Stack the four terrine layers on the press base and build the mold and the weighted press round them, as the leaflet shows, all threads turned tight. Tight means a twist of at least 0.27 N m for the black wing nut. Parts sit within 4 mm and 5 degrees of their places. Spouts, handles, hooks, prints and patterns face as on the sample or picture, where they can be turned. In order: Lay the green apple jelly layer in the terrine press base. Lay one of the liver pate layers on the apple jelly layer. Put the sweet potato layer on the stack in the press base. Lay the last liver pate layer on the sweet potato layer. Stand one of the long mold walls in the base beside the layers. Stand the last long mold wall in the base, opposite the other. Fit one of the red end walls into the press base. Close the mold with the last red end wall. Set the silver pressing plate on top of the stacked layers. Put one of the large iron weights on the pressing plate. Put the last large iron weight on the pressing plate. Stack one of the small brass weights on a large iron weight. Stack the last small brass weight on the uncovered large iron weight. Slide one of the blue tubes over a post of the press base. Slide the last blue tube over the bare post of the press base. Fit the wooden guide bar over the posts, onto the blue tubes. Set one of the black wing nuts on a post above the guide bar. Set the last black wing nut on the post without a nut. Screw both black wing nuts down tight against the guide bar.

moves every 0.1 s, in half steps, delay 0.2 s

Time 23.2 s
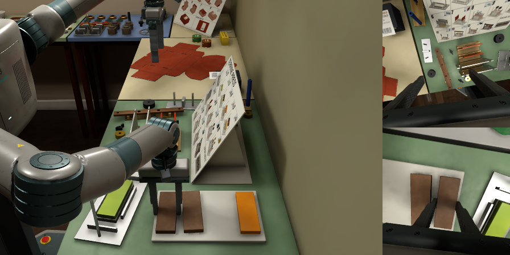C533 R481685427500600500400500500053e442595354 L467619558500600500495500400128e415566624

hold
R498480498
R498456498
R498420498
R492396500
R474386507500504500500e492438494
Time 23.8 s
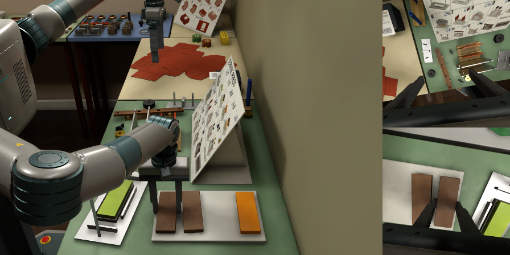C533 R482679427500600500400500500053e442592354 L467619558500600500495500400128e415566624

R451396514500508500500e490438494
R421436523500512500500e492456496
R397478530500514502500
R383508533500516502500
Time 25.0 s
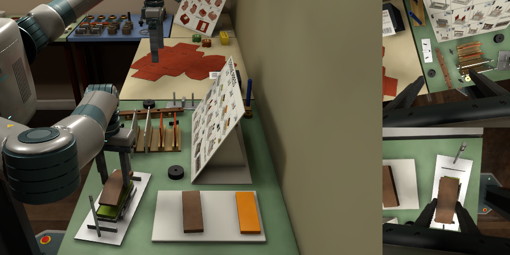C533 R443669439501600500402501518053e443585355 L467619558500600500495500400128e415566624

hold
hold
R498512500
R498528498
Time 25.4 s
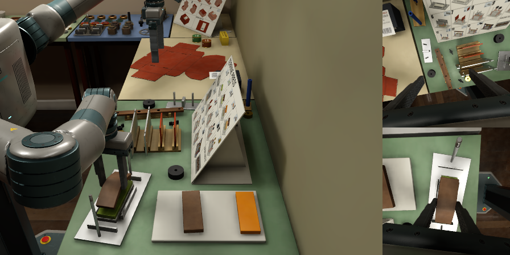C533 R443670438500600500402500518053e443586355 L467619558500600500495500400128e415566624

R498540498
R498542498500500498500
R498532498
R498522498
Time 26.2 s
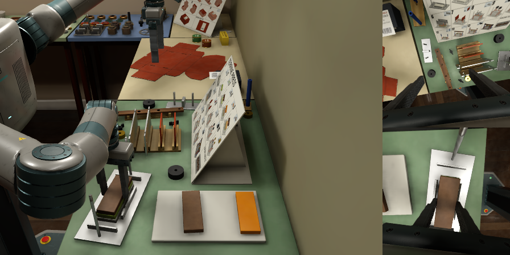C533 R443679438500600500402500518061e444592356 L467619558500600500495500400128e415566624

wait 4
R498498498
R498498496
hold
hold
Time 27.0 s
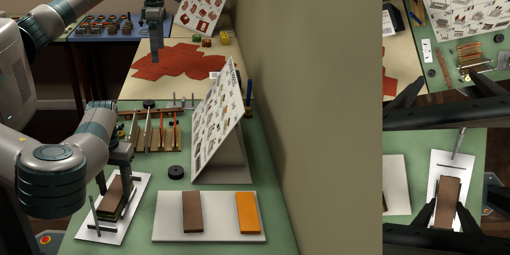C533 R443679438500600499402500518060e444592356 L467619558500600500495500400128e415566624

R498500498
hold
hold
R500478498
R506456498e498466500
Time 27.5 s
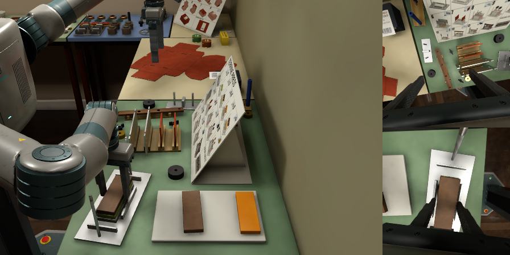C533 R443679438500600499402500518060e443593356 L467619558500600500495500400128e415566624

R540446494500498500500e494456492
R576454491500496500500e494462492
R607476486500494500500e496482494
R625490483500494500503e502496502
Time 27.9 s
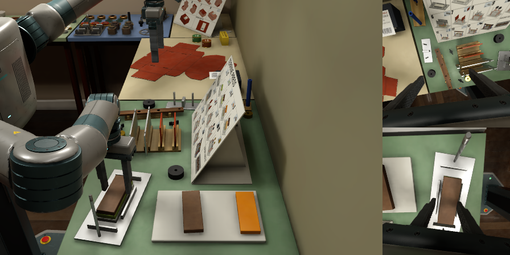C533 R449672438500600499401500517060e443587355 L467619558500600500495500400128e415566624

R633502480500492500500e508502512
R633506480500492498500
R635506482500492498500
R633508482500494498500
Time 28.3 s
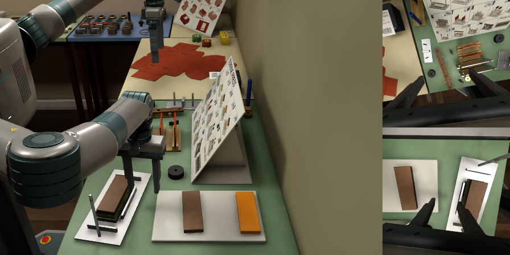C533 R474672434499600500401499512063e444586357 L467619558500600500495500400128e415566624

R633508482500494498500
R633508482500492498500
R635508482500492496500
R635508480500492496500e533516563
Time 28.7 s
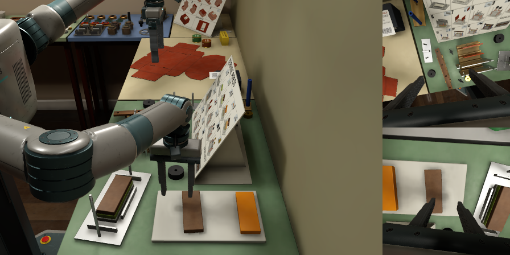C533 R497673432499600500400499508063e448589363 L467619558500600500495500400128e415566624

R633510480500492496500
R631508483500492498500
R625508483500492498500
R619508485
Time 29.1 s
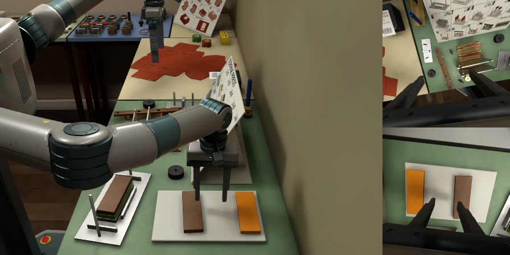C533 R518674429499600500400499504063e454592375 L467619558500600500495500400128e415565624

R596514488500496496500
R566522491498496496500
R534522495
R514514495
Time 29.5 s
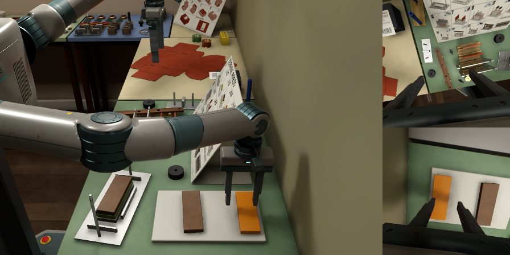C533 R535677427499600501400499501063e459597391 L467619558500600500495500400128e415565624

hold
hold
hold
R496518498
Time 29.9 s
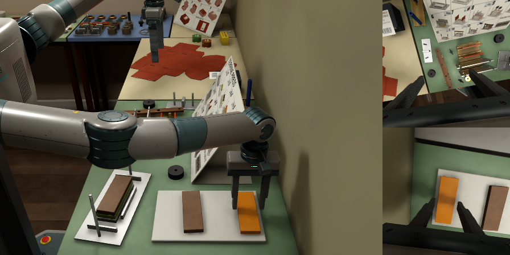C533 R538679426500600500400500500063e459598394 L467619558500600500495500400128e415565624

R496534498
R496536498
R498524498
hold
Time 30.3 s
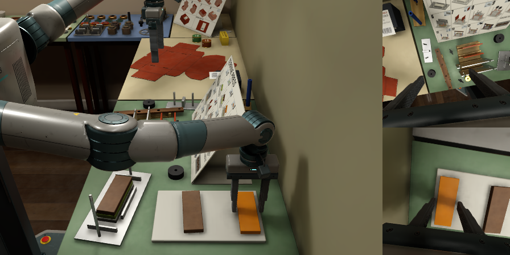C533 R538684426500600500400500500063e459601394 L467619558500600500495500400128e415565624

hold
hold
R496498500500500500497
R496498498500500500496
hold
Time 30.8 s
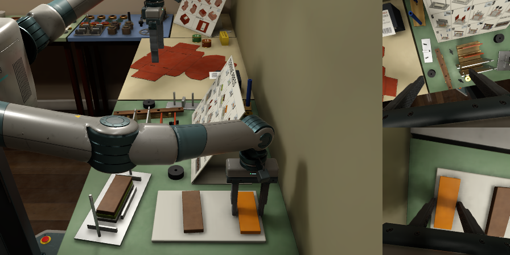C533 R538685426500600500400500500063e459602395 L467619558500600500495500400128e415565624

R496498498502500500497
hold
R498498498500500500497
hold
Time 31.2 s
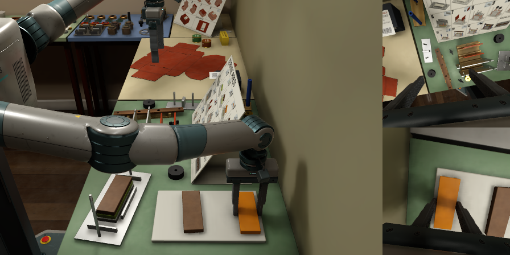C533 R538685427500600500400500500056e459602394 L467619558500600500495500400128e415565624

R498498498500500500497
hold
hold
R496498498500500498496
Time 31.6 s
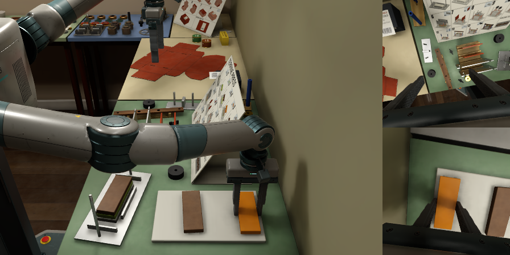C533 R538685426500600500400500500053e459602395 L467619558500600500495500400128e415565624

R496498498500500498509
hold
hold
hold
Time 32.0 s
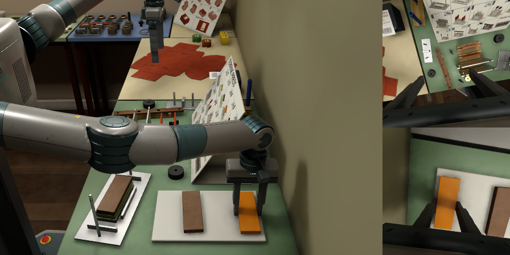C533 R538685426500600500400500500053e459602394 L467619558500600500495500400128e415565624

hold
R496476498
R496450498
R492412500
R482390501
R454386504500502500500
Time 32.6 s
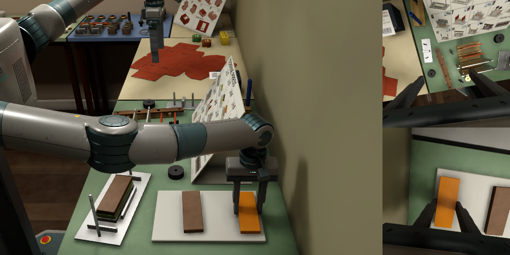C533 R538680426501600500400501500053e459598392 L467619558500600500495500400128e415565624

R422400507500504502500
R392432510500506502500
R372460513502508502500e464460411
R362486514502508502500
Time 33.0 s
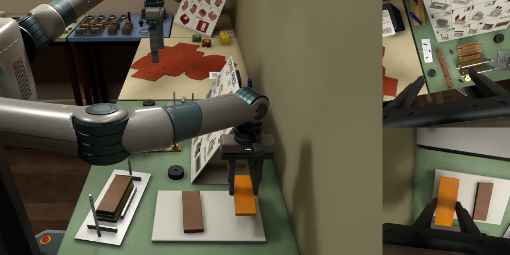C533 R530663428501600500400501501053e456586380 L467619558500600500495500400128e415565624

R358500514502508502500
R359506516500508502500
R359508516500508504500
R359508516500508504500
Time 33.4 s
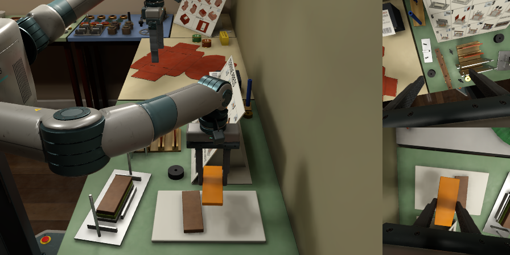C533 R507660430502600500400502506053e449582365 L467619558500600500495500400128e415566624

R361508516e474492459
R361508516500506502500
R361506516500508502500
R359508518500508502500
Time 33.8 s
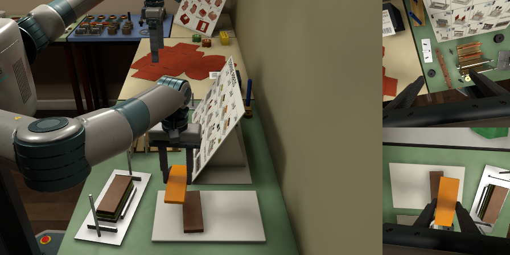C533 R481661433501600500401501510053e444581358 L467619558500600500495500400128e415566624

R359508518502508502500
R361508518502508502500e494500490
R367508516
R396516512500506502500
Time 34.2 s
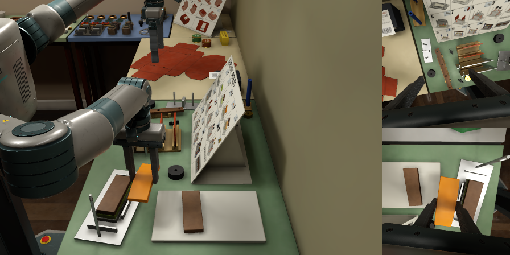C533 R457663436501600500401501515053e441581354 L467619558500600500495500400128e415566624

R430524507
R464522503
hold
hold
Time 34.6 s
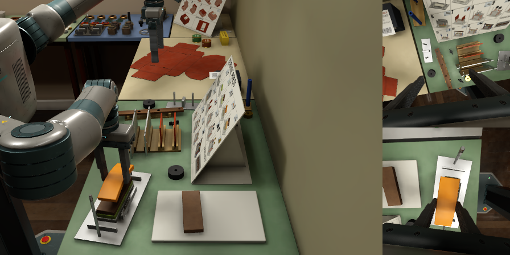C533 R443666438501600500402501518053e442582355 L467619558500600500495500400128e415566624

hold
hold
R498514500
R498528500
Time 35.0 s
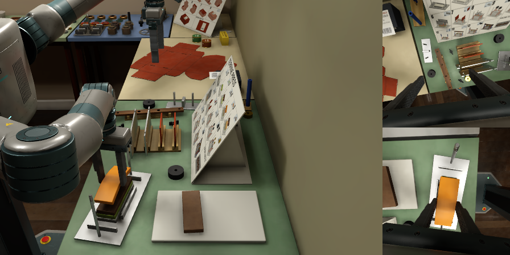C533 R443667438500600500402500518053e442583355 L467619558500600500495500400128e415566624

R498542500
R498542498
R498534498
R498522498
